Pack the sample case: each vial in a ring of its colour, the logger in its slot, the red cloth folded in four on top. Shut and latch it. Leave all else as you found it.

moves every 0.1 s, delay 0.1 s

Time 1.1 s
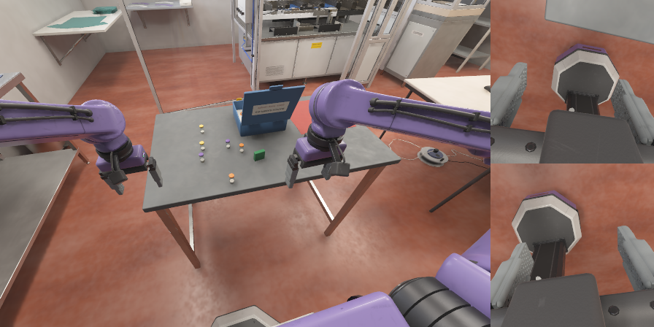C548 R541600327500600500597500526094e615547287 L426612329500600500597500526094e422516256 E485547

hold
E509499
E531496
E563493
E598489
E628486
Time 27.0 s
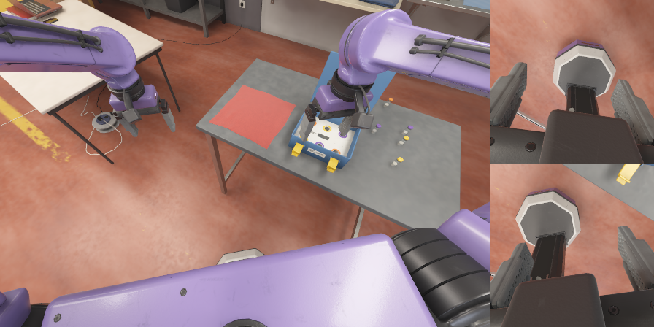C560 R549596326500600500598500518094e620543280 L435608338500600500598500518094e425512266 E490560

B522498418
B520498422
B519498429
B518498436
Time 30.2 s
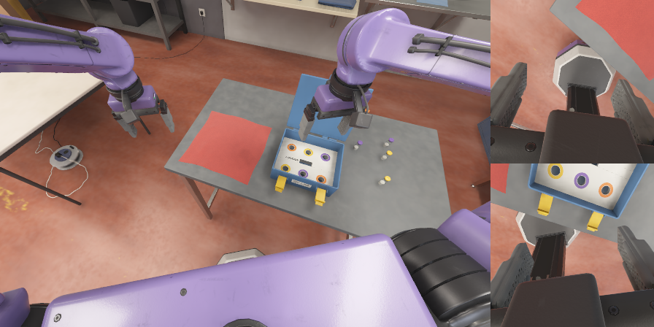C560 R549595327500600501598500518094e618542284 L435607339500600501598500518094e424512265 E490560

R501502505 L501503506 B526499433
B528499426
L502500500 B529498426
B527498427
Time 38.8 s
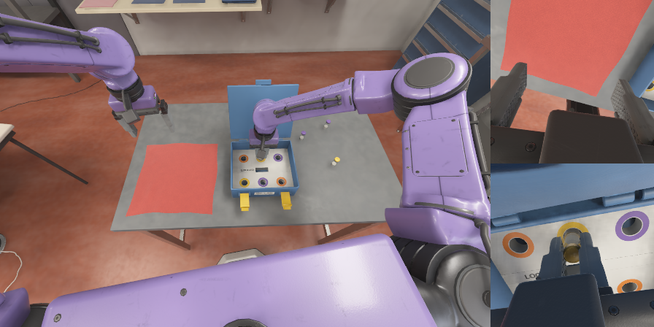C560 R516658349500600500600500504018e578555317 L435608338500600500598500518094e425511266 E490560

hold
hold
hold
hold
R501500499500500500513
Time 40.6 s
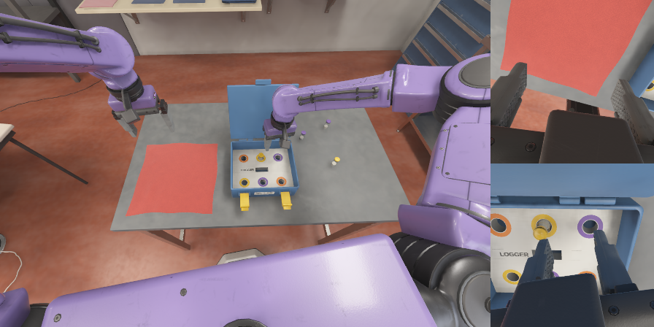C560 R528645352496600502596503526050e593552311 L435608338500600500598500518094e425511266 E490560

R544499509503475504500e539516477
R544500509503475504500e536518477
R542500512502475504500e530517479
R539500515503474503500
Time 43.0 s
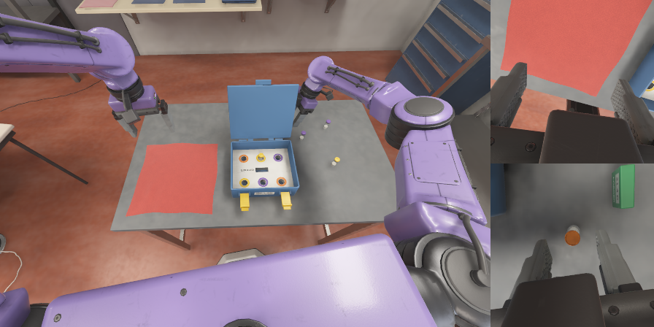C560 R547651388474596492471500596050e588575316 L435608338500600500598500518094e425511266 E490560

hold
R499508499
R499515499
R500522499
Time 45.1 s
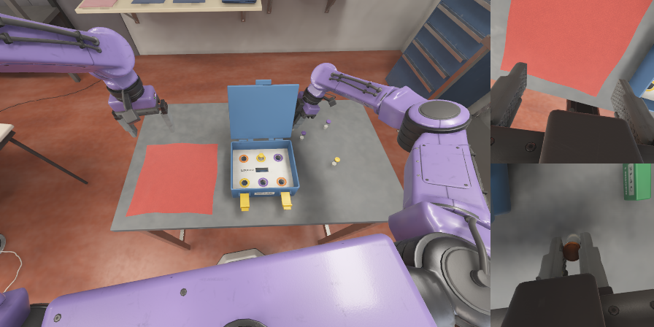C560 R551652383473596494477499597018e593575313 L435608338500600500598500518094e425511266 E490560

R523464457499524500500
R517469452499524501500
R505476449499525501500
R494483448499525501500e534497460
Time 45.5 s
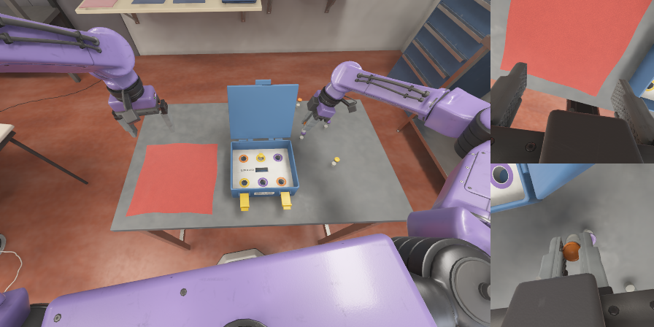C560 R558641371473596502503499600018e611566301 L435608338500600500598500518094e425511266 E490560

R482489446498525500500e526501466
R472494445499525500500
R466497444499525500500
R462500443499525500500
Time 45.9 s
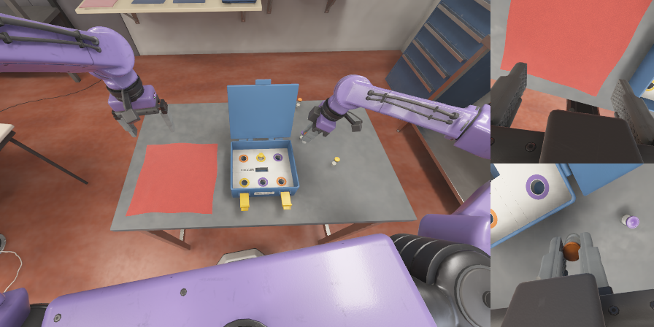C560 R553637354474596509530499595018e621565289 L435608338500600500598500518094e425511266 E490560

R462501444499524501500
R463504446499524501500
R468508453500524501500
R473515460500522500500
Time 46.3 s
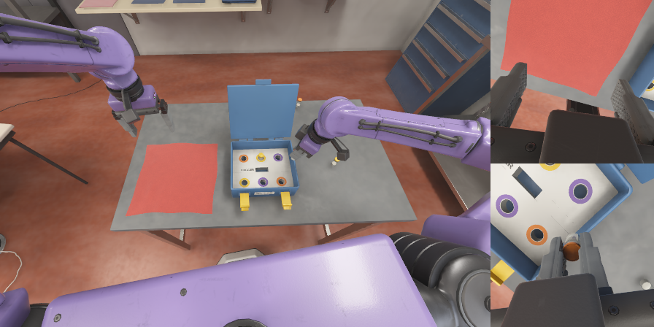C560 R541637336477596515555500584018e623565285 L435608338500600500598500518094e425511266 E490560

R479524469500515500500
R484531476e491508515
R489534484499503501500e492511513
R494531490e494510510
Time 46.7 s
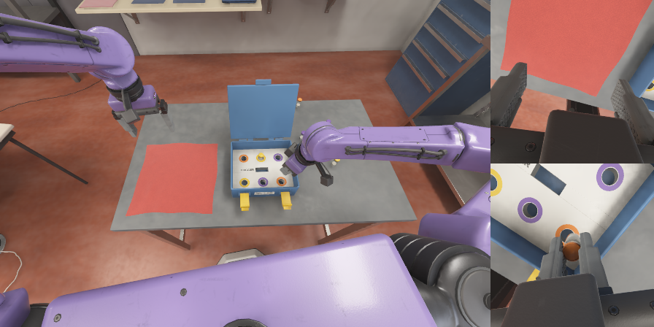C560 R534646326480596519568499574018e620566290 L435608338500600500598500518094e425511266 E490560

R498521495
R500511498
hold
hold
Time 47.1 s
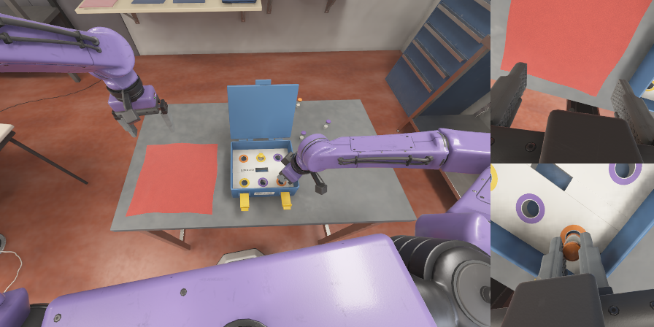C560 R533652324479596519568500573018e619568291 L435608338500600500598500518094e425511266 E490560

hold
R500504499
R500509498
R500514498
R500517499
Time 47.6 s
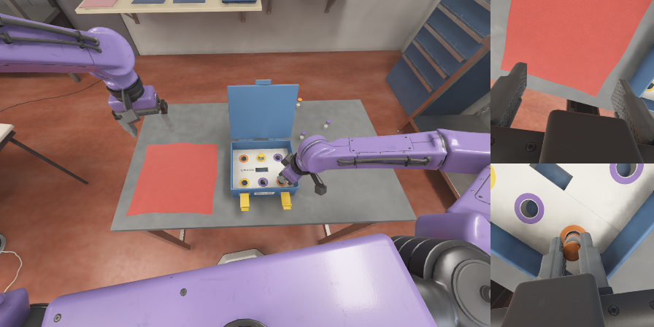C560 R533653324479596519568500573018e619568292 L435608338500600500598500518094e425511266 E490560

R500517499
R500516500
R500511500
R500506500
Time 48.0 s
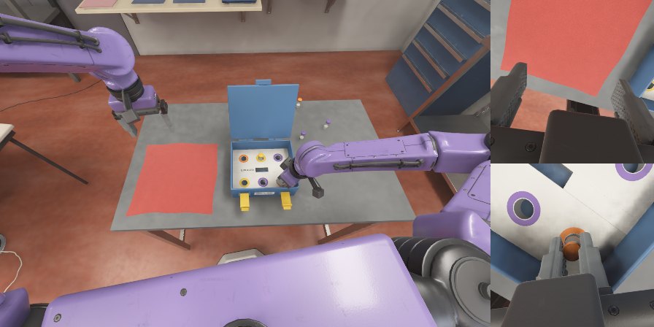C560 R533659324480596519568500573018e618569293 L435608338500600500598500518094e425511266 E490560

hold
hold
hold
R500500500500500500513
hold
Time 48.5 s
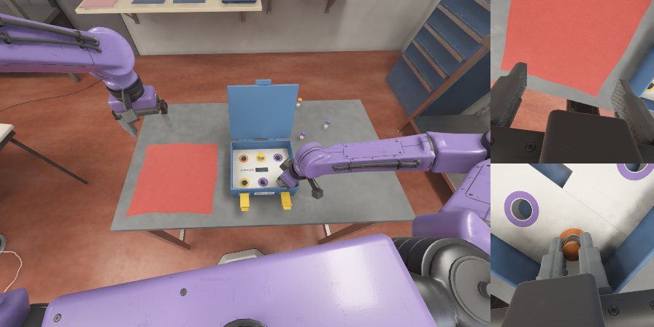C560 R533660324479596519568500573023e617570294 L435608338500600500598500518094e425511266 E490560

hold
hold
R500493500
R500481500
R503468504500499499500
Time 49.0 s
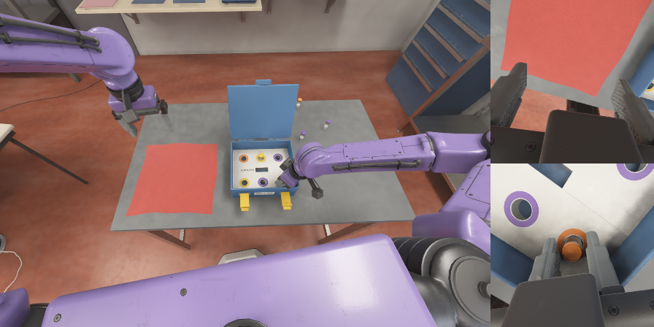C560 R533659324479596519568500573031e617570294 L435608338500600500598500518094e425511266 E490560

R508458511500496498500
R517461523499490496500
R526472535498484494500
R534486546497479493519e502497497
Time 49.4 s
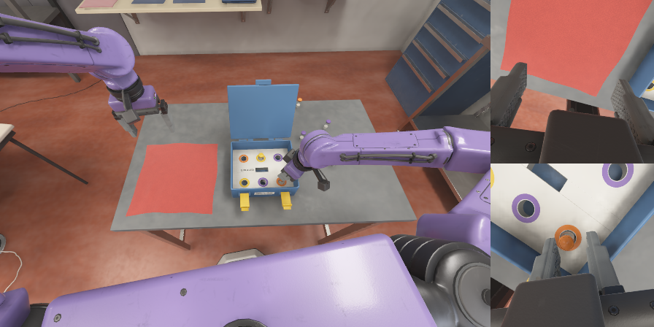C560 R537647328481597517564499577031e621565289 L435608338500600500598500518094e425511266 E490560

R539495552496477492500
R540500555496476492500
R538502556497475492500
R534504558497475491500
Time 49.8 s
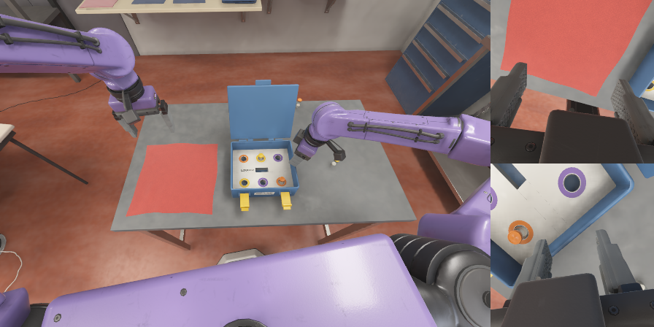C560 R548645344486599509542498591050e619565292 L435608338500600500598500518094e425511266 E490560

R529507560498475491500
R524511561498476491500e467504536
R520514561498477492500
R516513555498479493500
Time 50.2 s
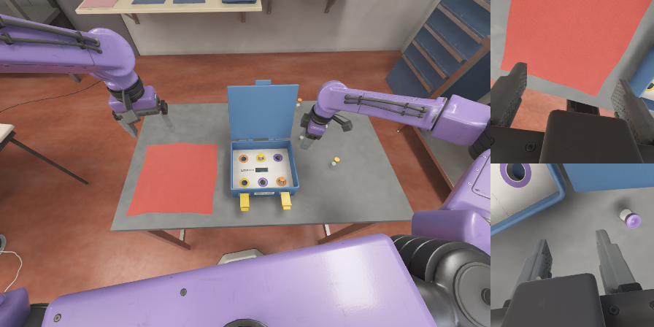C560 R557647361492600503519498598050e612564299 L435608338500600500598500518094e425511266 E490560

R512511545499483494500
R507507530500488496500
R504504516
hold
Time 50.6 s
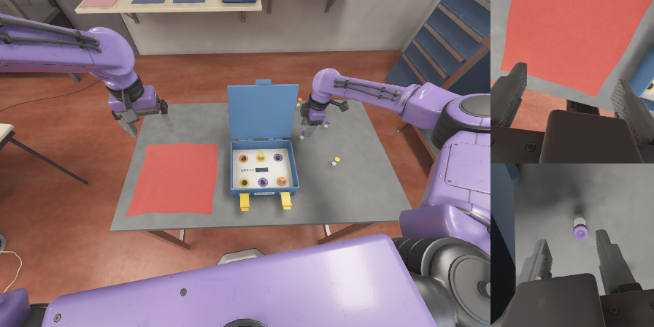C560 R561651377499600500498500600050e601567309 L435608338500600500598500518094e425511265 E490560

hold
R500500500500500499500
R500500500
hold
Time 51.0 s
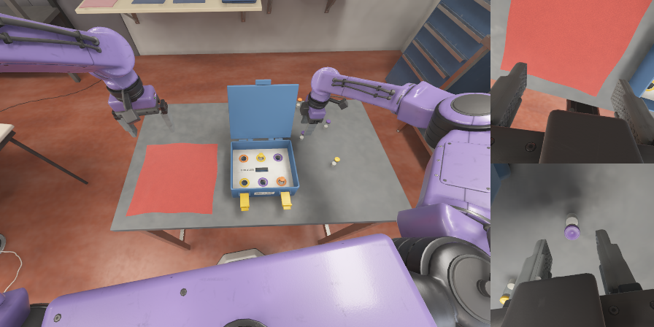C560 R562651378499600500496500600050e600567309 L435608338500600500598500518094e425511266 E490560

hold
R500508500
R499515500
R499522500
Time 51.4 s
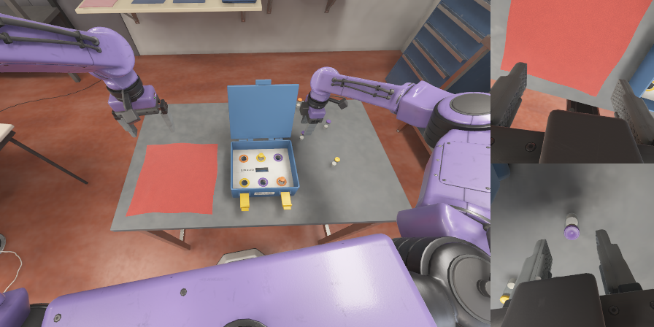C560 R562652378500600500496500600050e600568310 L435608338500600500598500518094e425511266 E490560

R499523500
R500522500
R500519499
R500512500
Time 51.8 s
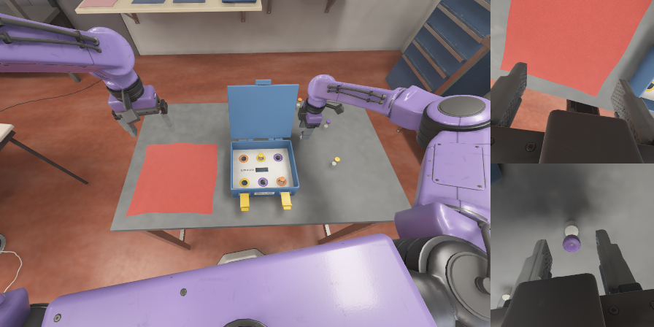C560 R561659378500600500496500600050e598571311 L435608338500600500598500518094e425511266 E490560

hold
R500502500
R500501500500500500462
hold
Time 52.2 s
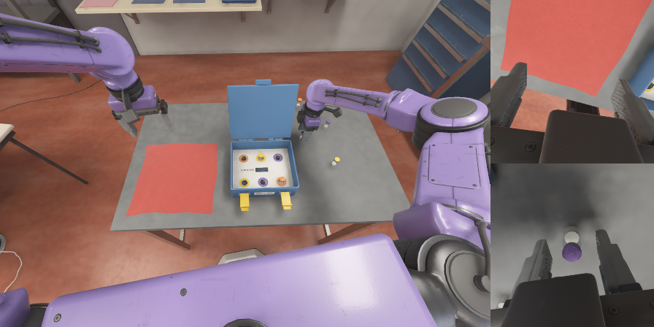C560 R561662378500600500496500600049e597571311 L435608338500600500598500518094e425511266 E490560

hold
hold
R500498499e503502497
R501488496500500500493
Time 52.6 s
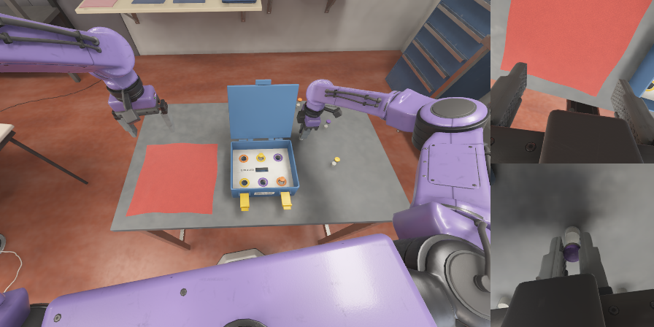C560 R561662378500600500496500600018e597571311 L435608338500600500598500518094e425511266 E490560

R502477491500500500504
R504464479
R505456466
R505454453e540478465
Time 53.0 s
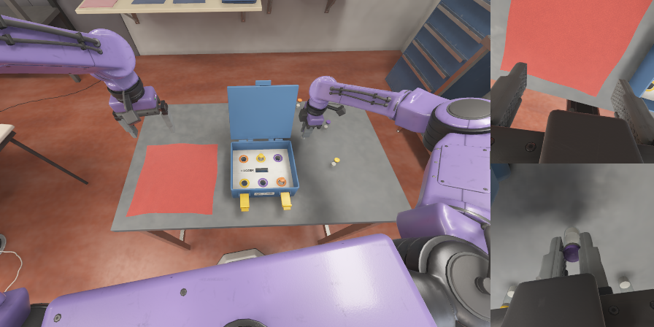C560 R562653373500600501496499600018e604567307 L435609338500600500598500518094e425512266 E490560

R503456444e540486462
R492463440e534489464
R479470440e523491473
R463480445e509491488
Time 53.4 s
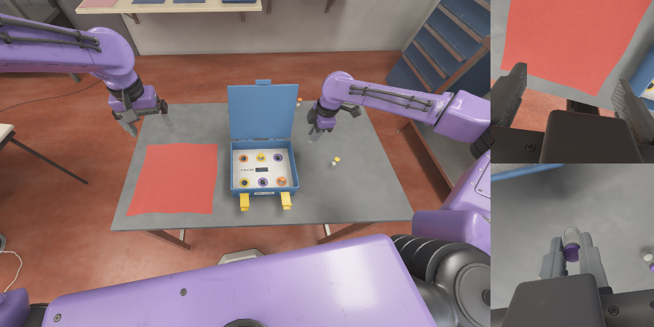C560 R561640356500600501496499600018e615562296 L435608338500600500598500518094e425511266 E490560

R451487451e498491501
R442494456
R439498459
R437500460
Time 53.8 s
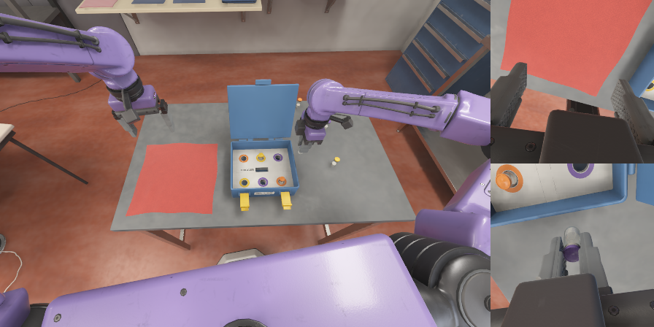C560 R545637341501600500496500600018e613559298 L435608338500600500598500518094e425511266 E490560

R438501461e467489528
R440507463
R445515466
R455526472
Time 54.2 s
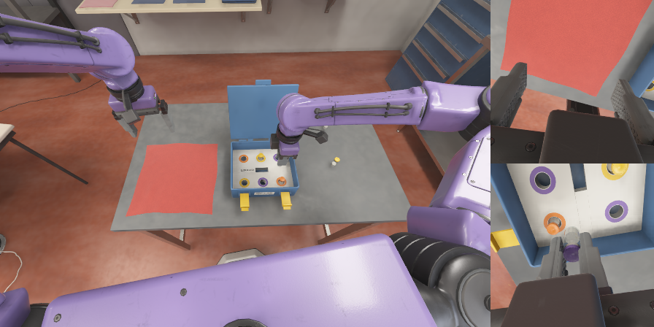C560 R528638330501600500496500600018e605556304 L435608338500600500598500518094e425511266 E490560

R467533480
R480535487500500501500e479516515
R490532493e487518510
R496522497
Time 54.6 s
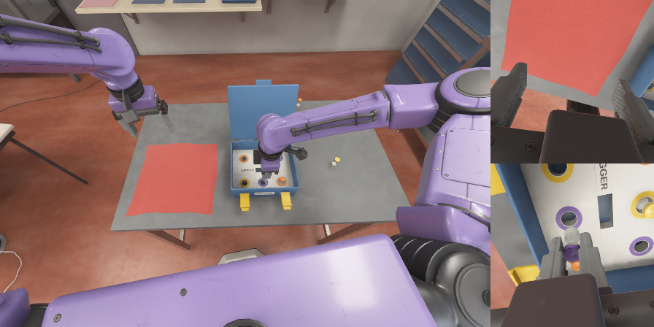C560 R517649324501600500496500600018e593559313 L435608338500600500598500518094e425511266 E490560

hold
hold
hold
hold
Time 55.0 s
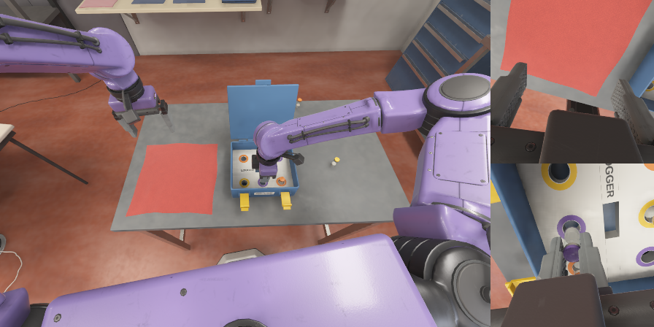C560 R517652323500600500496500600018e592561313 L435608338500600500598500518094e425511266 E490560

R500505499
R500510499
R500515499
R500517499
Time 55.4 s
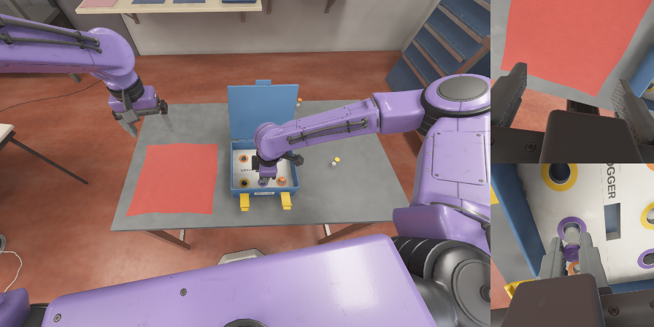C560 R517653323500600500496500600018e592561313 L435608338500600500598500518094e425511266 E490560

R500517500
R500516500
R500511500
hold
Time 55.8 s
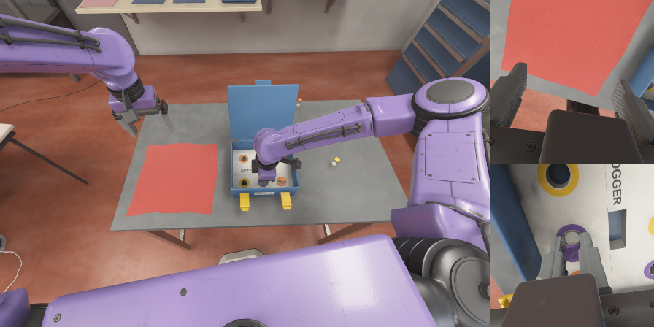C560 R517659323500600500496500600018e590564315 L435608338500600500598500518094e425511266 E490560

hold
hold
hold
R500500500500500500513
hold
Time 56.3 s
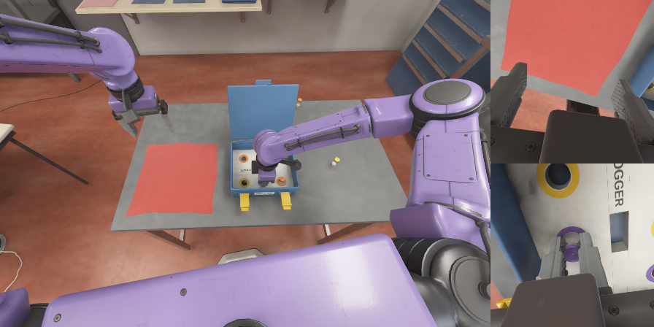C560 R517660323500600500496500600023e590564315 L435608338500600500598500518094e425511266 E490560

hold
hold
R501493500
R503482501e509493495
R509470503500502500500e515487491
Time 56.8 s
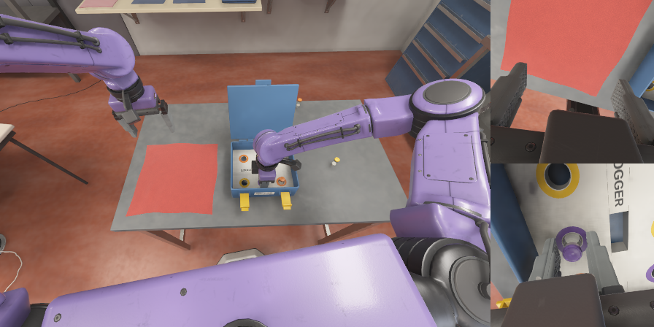C560 R517660323500600500496500600031e590564315 L435608338500600500598500518094e425511266 E490560

R517464506500506500500e525484485
R524466509500512500500
R528474510500518500500
R531483511500522500519
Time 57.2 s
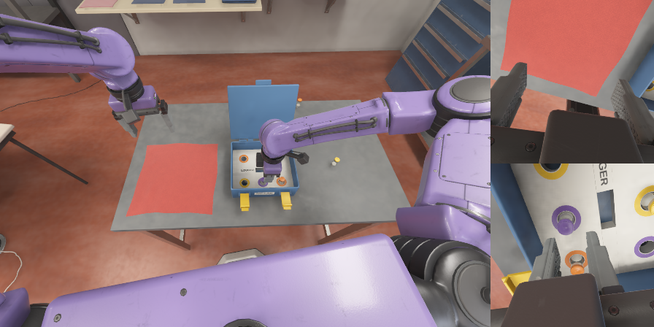C560 R522648325500600500504500600031e599559309 L435608338500600500598500518094e425511266 E490560

R533490512500525500500
R536495513499526499500
R538498514499526499500e528503478
R540499515499526499500
